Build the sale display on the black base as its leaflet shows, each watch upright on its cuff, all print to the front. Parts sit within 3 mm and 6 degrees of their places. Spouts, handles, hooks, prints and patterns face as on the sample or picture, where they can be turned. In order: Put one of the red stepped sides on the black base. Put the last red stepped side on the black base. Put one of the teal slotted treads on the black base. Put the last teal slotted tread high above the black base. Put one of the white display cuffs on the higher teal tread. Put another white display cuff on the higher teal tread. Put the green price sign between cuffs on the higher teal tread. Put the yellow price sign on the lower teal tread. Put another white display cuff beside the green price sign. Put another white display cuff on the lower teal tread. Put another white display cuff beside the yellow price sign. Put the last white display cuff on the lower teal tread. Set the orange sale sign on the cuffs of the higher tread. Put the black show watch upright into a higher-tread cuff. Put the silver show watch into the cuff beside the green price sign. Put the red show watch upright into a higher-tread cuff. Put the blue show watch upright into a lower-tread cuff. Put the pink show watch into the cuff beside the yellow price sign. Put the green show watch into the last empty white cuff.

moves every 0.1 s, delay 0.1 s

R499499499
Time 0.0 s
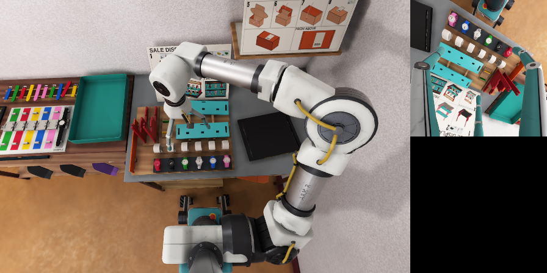C569 R481666323500600500400500499175t500404700i583548700m417548700e562577287

R499497499
R499493498e502498502
R499486497e503493502
R499479497501500500500e503487502
R499474497e502482501
R499469498e501479500
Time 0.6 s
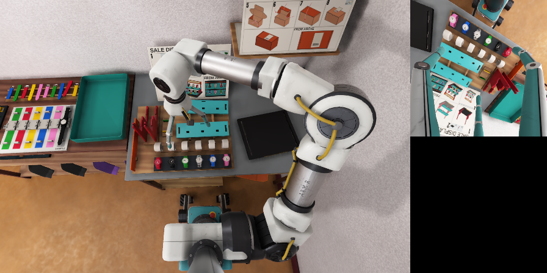C569 R481665327500600500400500499175t500404700i583548700m417548700e563578291

R499466499e501478499
R499467500e500479499
R498471500e500480500
R499474499e500480501
R499474499e500479501
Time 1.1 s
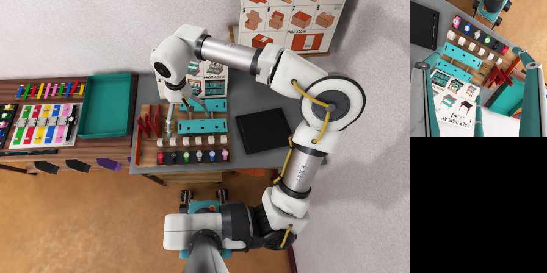C569 R481663337500600500400500499175t500404700i583548700m417548700e563580300

R499473499e501478501
R499473499e500478501
R498475499e500478501
R498475499e500479502
R499474499e501479502
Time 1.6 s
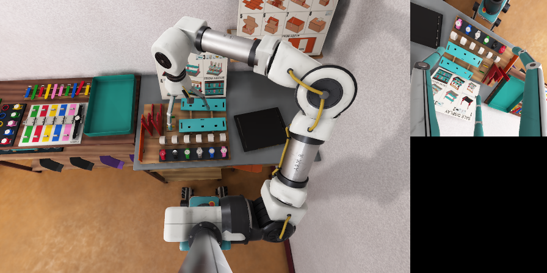C569 R481664344500600500400500499175t500404700i583548700m417548700e562581307

R499474499e501479502
R499474500e501479502
R499474500e501479503
R499473499e501479503
R499475499e502480504
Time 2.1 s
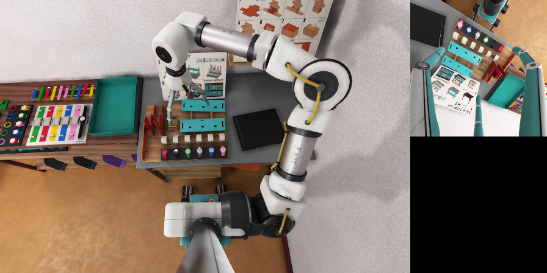C569 R481664348500600500400500499175t500404700i583548700m417548700e563583312

R499475499e502480504
R498477499e502481505
R498480499e502482507
R499486499e502489507
Re503496506
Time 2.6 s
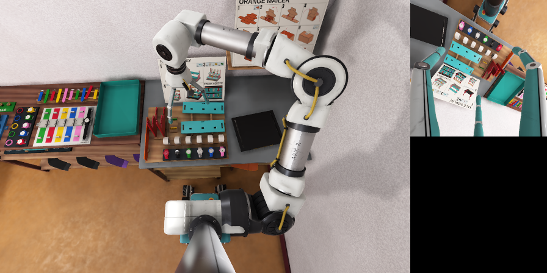C569 R481665350500600500400500499175t500404700i583548700m417548700e563586315

R499497499499500500500
hold
hold
hold
R499499498 B500502500
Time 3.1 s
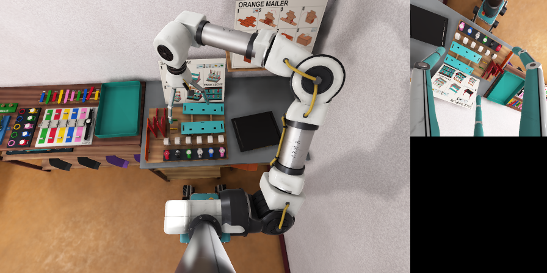C569 R481666351500600499400500499175t500404700i583548700m417548700e564588317

B498511500
B496526500
B494541500
B493549500
B492546500
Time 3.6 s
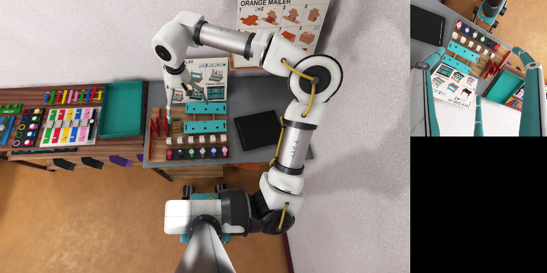C569 R477666350499600499400499499175t500404700i583548700m417548700e555588317

B494534500
B497516500
hold
hold
hold
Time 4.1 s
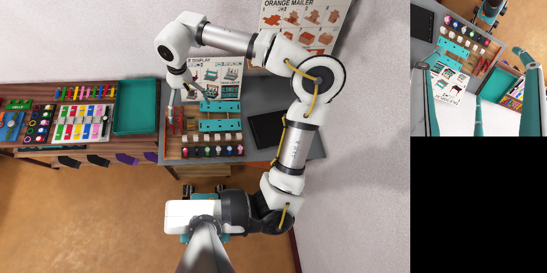C569 R485666351501600500400501499175t500404700i583548700m417548700e573588317

hold
hold
hold
hold
hold
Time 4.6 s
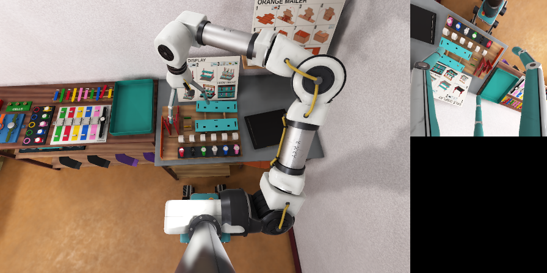C569 R480666351499600499400499499175t500404700i583548700m417548700e562588317

hold
hold
R501499499 B500500500
Re503510509
Re506522518
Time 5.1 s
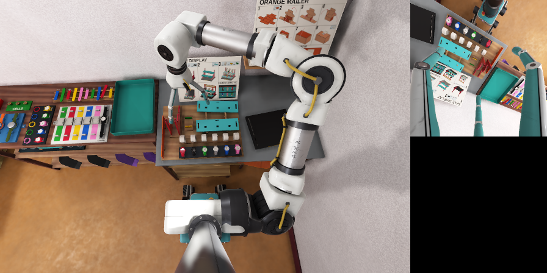C569 R481666351499600500400499499175t500404700i583548700m417548700e564588317

R497500498e508532526
Re508537528
R499499499e506539527
Re503541526
Re500541524
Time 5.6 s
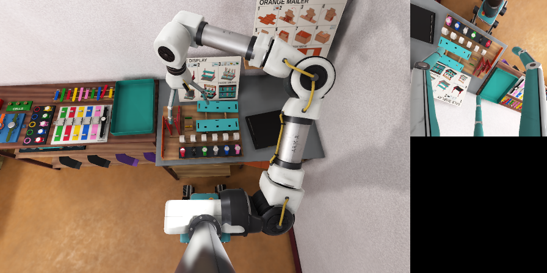C569 R481666350499600500400499499175t500404700i583548700m417548700e566603328

Re498542523
Re497535518
hold
hold
hold
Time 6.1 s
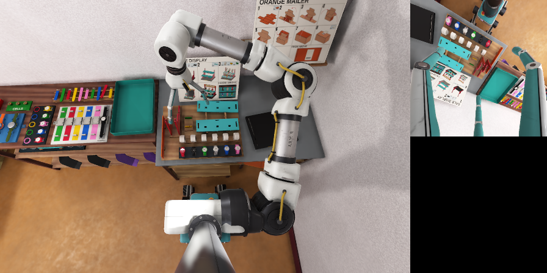C569 R481666350499600499400499499175t500404700i583548700m417548700e565615334

hold
R499499499
hold
R499500499500498500500t500506500i495497500m505497500
R498502499500496500500t500512500i490494500m510494500
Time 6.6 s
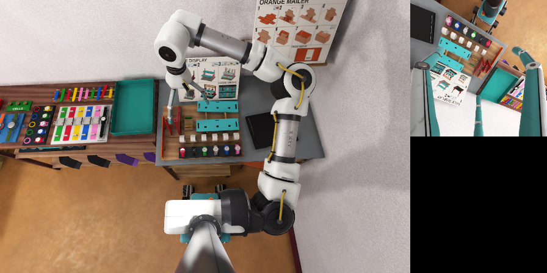C569 R481666350500600499400500499175t500404700i583548700m417548700e565615335

R498507500500491500500t500512500i490494500m510494500e502498499
R497513502500486500500t500511500i491495500m509495500e502500500
R497520503500479500500t500511500i490495500m510495500
R496527505500472500500t500511500i490495500m509495500
R496530506500467500500t500511500i491495500m509495500
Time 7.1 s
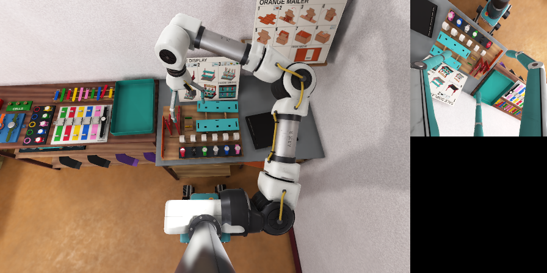C569 R480670351500600499401500483144t500422700i568539700m432539700e566616335

R495531507501464500500t500511500i491494500m509494500
R496530507501463500500t500511500i491494500m509494500
R496530507501463500500t500511500i490494500m510494500
R496529507500463500500t500511500i490494500m510495500
R495528508500463500500t500511500i490494500m510495500
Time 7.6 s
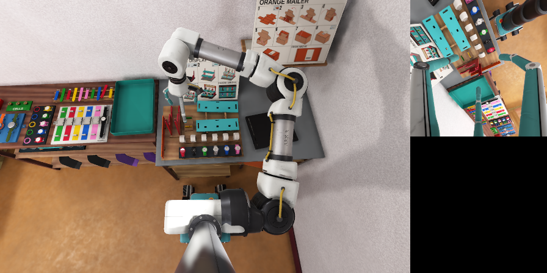C569 R479684355500600500423500436108t500441700i553530700m447530700e565625338

R495527508500463500500t500512500i490494500m510494500
R495526508501463500500t500512500i490494500m510494500
R495526508501463500500t500512500i490494500m510494500
R494525509501463500500t500512500i489494500m511494500
R494525509500463500500t500512500i489494500m511494500
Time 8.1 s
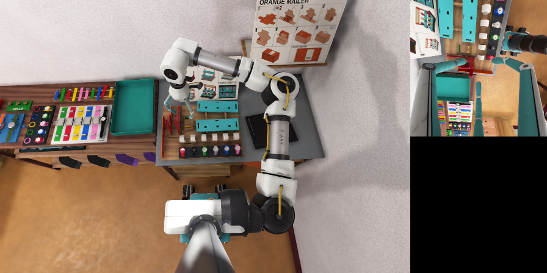C569 R478696359500600500468500405070t500460700i537521700m463521700e564634341

R494525510500463500500t500506500i489494500m511494500
R494526510500463500500t500506500i495497500m505497500
R493526510500463500500i496498500m505497500
R492526511501464501500t500512497i488493496m512493496
R491526511501463501500t500501500i498499500m502499500
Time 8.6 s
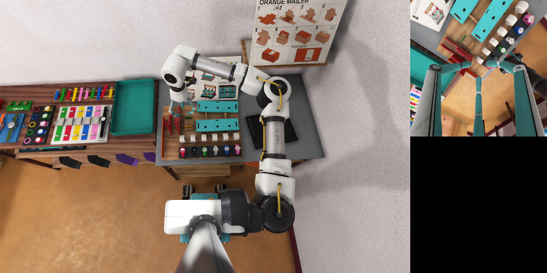C569 R475708363500600499523499403042t500473700i524514700m476514700e561641342

R491527512501463500500
R490528512500463500500
R488530513500463500500
R488532513500463500500
R487535514501463500500
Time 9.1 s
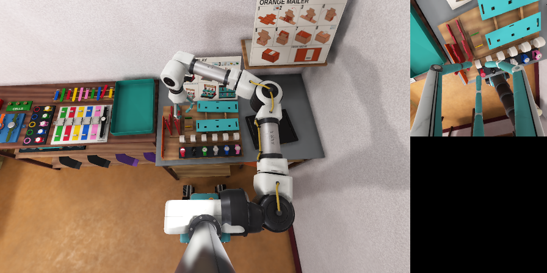C569 R471721370500600499574499433037t500475700i522512700m478513700e555650344

R486536515501463501500
R484539515501464501500
R483541516501465500500
R483541514501469500500
R484537512501474500500
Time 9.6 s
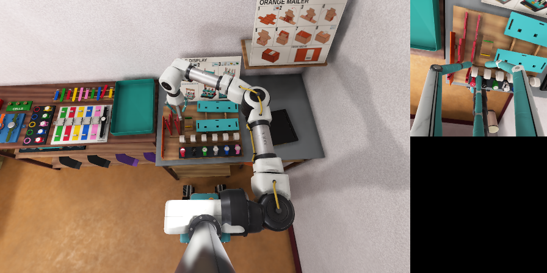C569 R465738377500600499598500481037t500475700i522512700m478513700e546660343

R488530509501481500500
R491523505501487500500
R494516503
R496513501500497501500
R499508500
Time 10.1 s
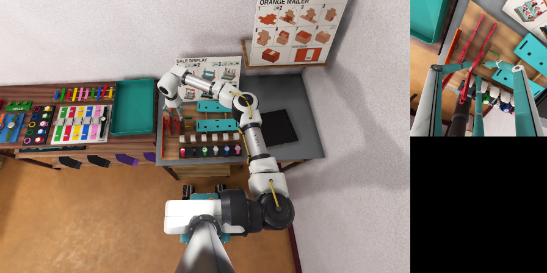C569 R461750380500600500600500504037t500475700i522512700m478513700e541665342

R500504499
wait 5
R499499499
hold
R498499499
R498498498
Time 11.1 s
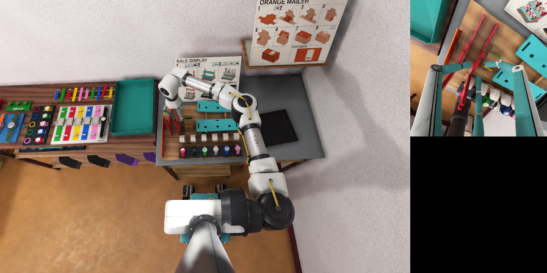C569 R461752380499600499600501504037t500475700i522512700m478513700e541666342

hold
hold
hold
R499500499
R499505499
R500512499
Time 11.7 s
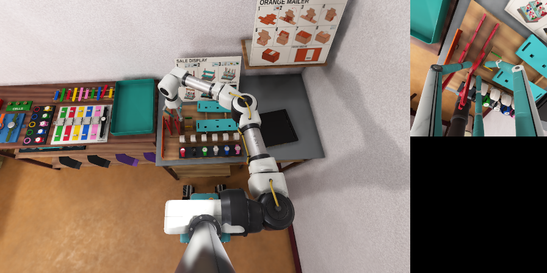C569 R461752380499600499600501504037t500475700i522512700m478513700e541666342

R500521499501500499500
R500527499
R500525499
R499519499
R499510499
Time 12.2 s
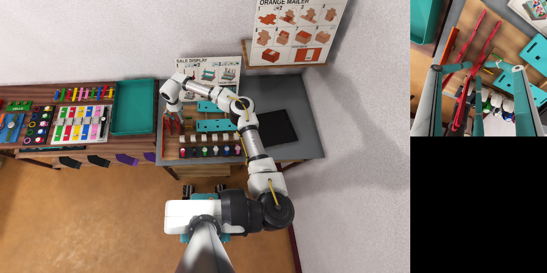C569 R461762380500600500600500504037t500475700i522512700m478513700e540671341

hold
hold
Rt500504500i497498500m503498500
Rt500506500i495497500m505497500
Rt500506500
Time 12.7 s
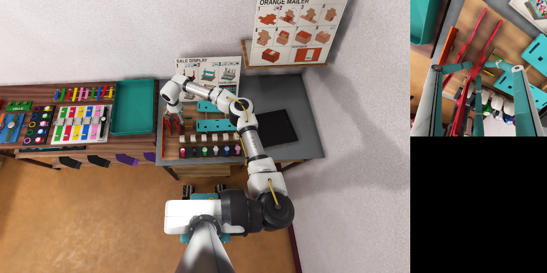C569 R461763380500600500600500504034t500477700i520512700m480512700e539672341

Rt500506500i495497500m505497500
Rt500506500i495497500m505497500
Rt500506500i495497500m505497500
Rt500506500i495497500m505497500
Rt500506500i495497500m505497500
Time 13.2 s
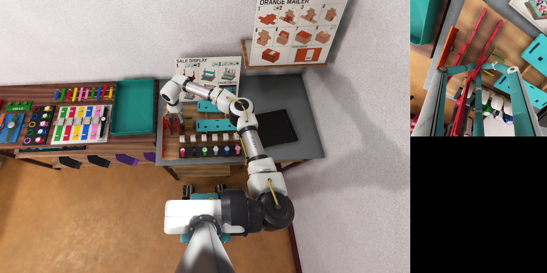C569 R461763380500600500600500504013t500488700i512507700m488507700e539672341

Rt500501500i495497500m505497500
Ri500500499m505496499
Rm506496499
Rm506496499
Rt500503499i499499500m502498499
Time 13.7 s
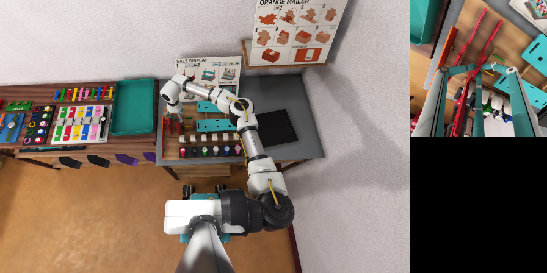C569 R461763380500600500600500504009t500487700i510506699m493505700e539672341

Rt500509497i492495498m507495497
Rt500514495i486492495m512491494
Rt500516494i484490493m517488491
hold
Ri487490494
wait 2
R499495498
R499490498
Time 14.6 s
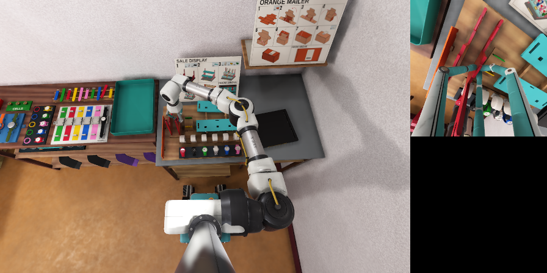C569 R461763380500600500600500504003t500490699i505505698m496505699e539672341

R499482499
R499477499
R499477499
R499482499
R500489499
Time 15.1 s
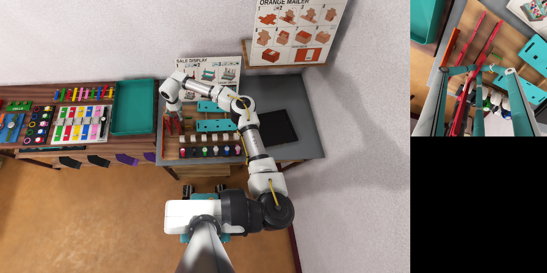C569 R461756380500600500600500505003t500490699i505505698m496505699e541668342

hold
hold
hold
hold
R500496499500501500500
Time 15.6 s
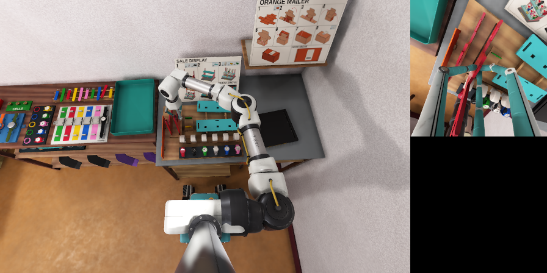C569 R461754380500600500600500504003t500490699i505505698m496505699e541667342

R503492500500503500500
R511487502500509500500
R520484503500515500500
R531482505500522500500
R540481506500526500500
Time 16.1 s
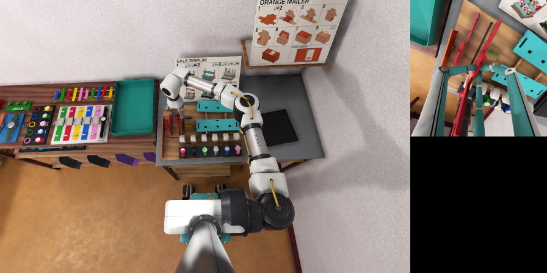C569 R466751381500600500600500493003t500490699i505505698m496505699e547665343

R547482506500528500500m514488493
R552485506500529499500
R556487506500529499500
R559489505500529499500
R562492504500529500500
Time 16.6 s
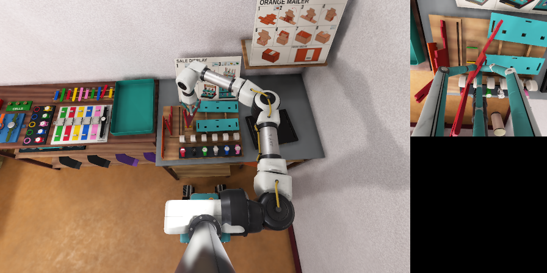C569 R485745384500600500590500456003t500489699i505505698m496505699e563661342

R564494504499529500500
R566496504499529500500
R567497503500529499500
R568498502500529499500
R569499502500530499500e548496478
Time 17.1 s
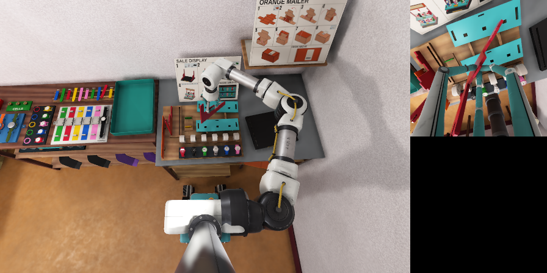C569 R515743386500600500559500419003t500489699i505505698m496505699e590660335

R570501502500530499500e546497476
R570502502500529499500e543498475
R570502502500529499500e541501473
R570502501500529499500e539501472
R569503501500529499500e535501473
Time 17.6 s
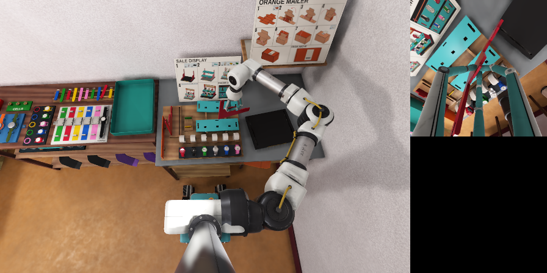C569 R546744388501600500519500402003t500490699i505505698m496505699e609659324

R568504500500529499500t500516494m513487493e532501473
R567503501501529499500e530502472
R566503500501529499500e527502473
R565504500501529499500e523502476
R564504500501529499500t500515494m516489492e520501478
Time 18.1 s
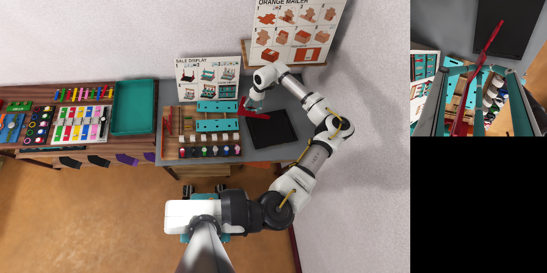C569 R573746388501600500479500402003t500490699i505505698m496505699e619659314

R562503501501529499500
R561502500501529500500
R559502500501529500500
R559502499501529499500
R557503500500529499500
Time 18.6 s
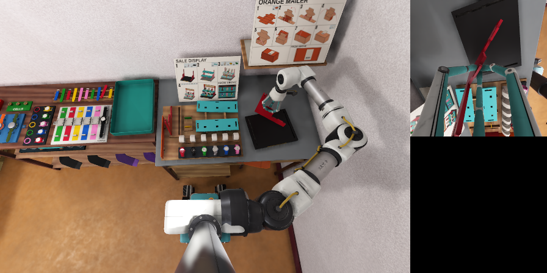C569 R600748389501600500440501420003t500490699i505505698m496505699e627660305

R555502500500529499500
R553502500501530499500
R551501499501529499500t500514495i486490493m515488492
R547501499501528499500
R541500499501525499500
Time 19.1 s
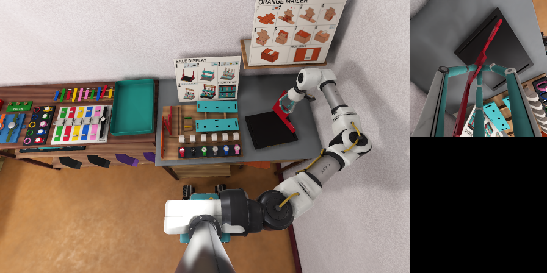C569 R624750389502600499411502454003t500490699i505505698m496505699e629661301

R531501500501520499500
R521501499501514499500
R510503499
R503505499
R499504499
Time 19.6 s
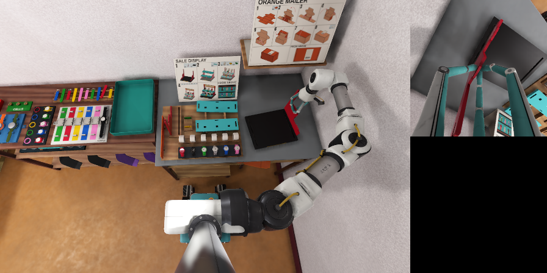C569 R637752389502600500402502480003t500490699i505505698m496505699e629662301

R499502499
R499499498500500500500
hold
hold
hold
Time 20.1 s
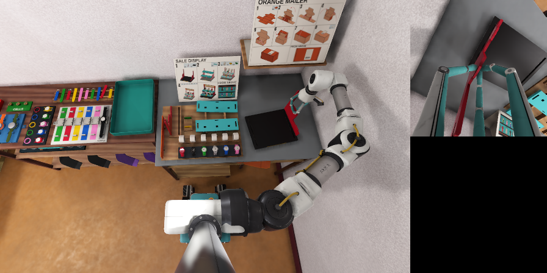C569 R638753390502600500402502481003t500490699i505505698m496505699e629663301

hold
hold
hold
R498497498m515487492
hold
